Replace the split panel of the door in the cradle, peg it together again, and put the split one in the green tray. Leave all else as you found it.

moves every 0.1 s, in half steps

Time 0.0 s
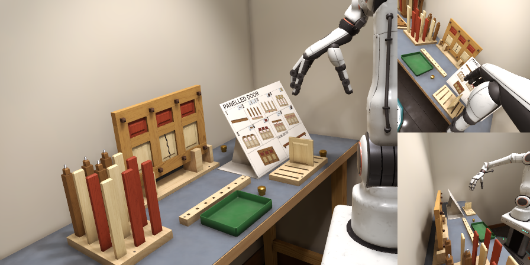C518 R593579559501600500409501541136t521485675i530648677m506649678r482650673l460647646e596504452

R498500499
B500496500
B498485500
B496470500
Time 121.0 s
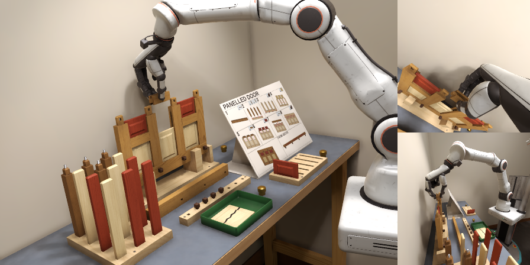C518 R457572575511598513424500565017t521546676i534583678m509585678r486560580l469559573e572519505

hold
hold
R502498497
hold
R503498500
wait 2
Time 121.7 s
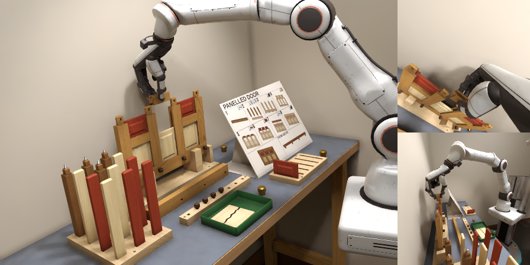C518 R457573574511598513424500565017t521546676i534583678m509585678r486560580l469559573e572519504

R503500500500502500500
R503502500502504501500
R504504498502504501500
R505504496502504501500
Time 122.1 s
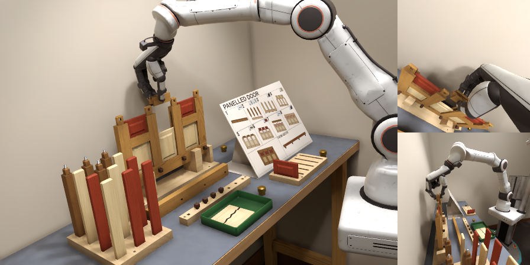C518 R458574574511598514426499567017t521546676i534583678m509585678r486560580l469559573e573519504

R504508498502504501500
R503508500
R503510500
R503510500
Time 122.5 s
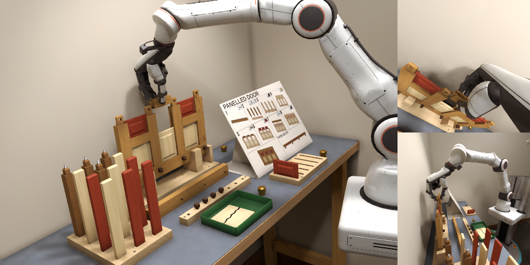C518 R458576574511598514427499568017t521546676i534583678m509585678r486560580l469559573e573519504

R503510500
R503508500
R503508500
R503508500
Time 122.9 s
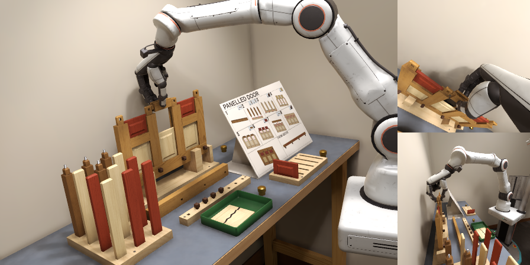C518 R458578574511598514427498568017t521546676i534583678m509585678r486560580l469559573e573519503

R503510500
R503510500
R503508500
R503510500
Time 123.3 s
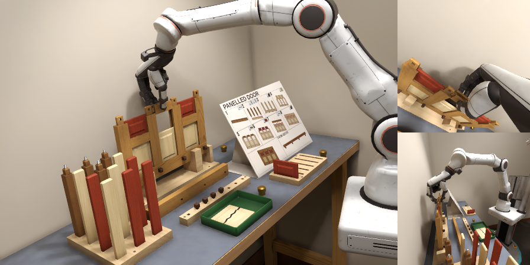C518 R458581574511598514427498568017t521546676i534583678m509585678r486560580l469559573e573518503

R503508500
R502506501
R502502501
R503500500
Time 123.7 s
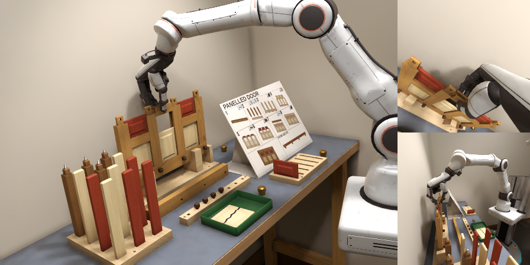C518 R458583574511598514427498568017t521546676i534583678m509585678r486560580l469559573e573519503

hold
hold
hold
R503510500
R503526500
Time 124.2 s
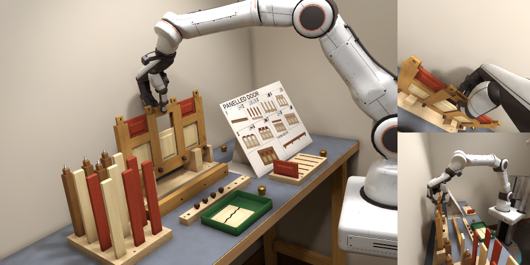C518 R458584574511598514427498568017t521546676i534583678m509585678r486560580l469559573e574518503

R503550500
R500562500
R503562500
R503548500
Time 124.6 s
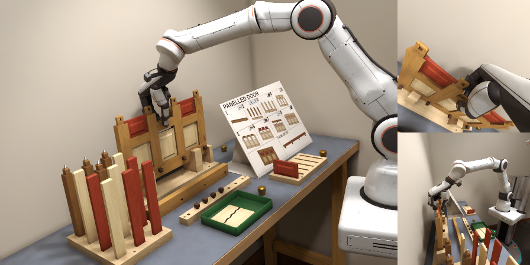C518 R458597574511598514427499568017t521546676i534583678m509585678r486560580l469559573e573519504

R503528500
R503514500
R503506500
hold
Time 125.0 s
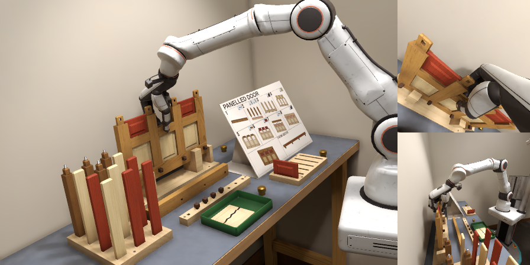C518 R458600574511598514427498568017t521546676i534583678m509585678r486560580l469559573e572519504

hold
R501496498t502514496i498491497m500493497r500501499
Rt501505499i499497499m500498499
R503492500t500499500i500501500m500501500r500499500
R503486500t500499500i500501500r500499500
R503464500t500499500i500502500m500502500
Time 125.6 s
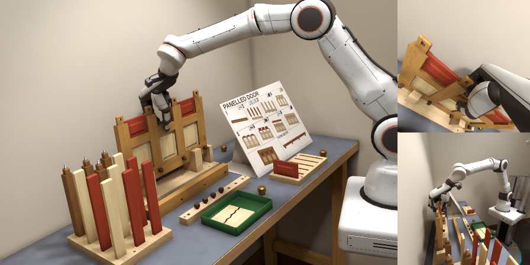C518 R458599574511598514427498568020t521544677i534585678m509586678r486560580l469559572e572519504

R506448499500502500500t500501500i500499500m500499500
R521444493499506502500t500498500i500503500m500503500
R542452485499512502500t500497500i500504500m500504500r500500501l500500501
R575470475500522503500t500498500i500506500r500497504l500500504
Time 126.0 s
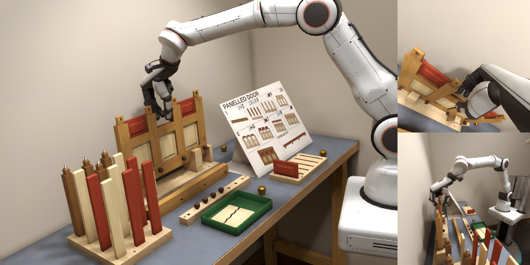C518 R461590573510599513429498570023t521543677i534587678m509588678r486559580l469559572e577516502

R603488469500530503500r500498508l501497507
R619510468499538504500r500499506l501498504
R621526475498544503500r500500504l502496505
R624544485498550503500r500500503l501499505
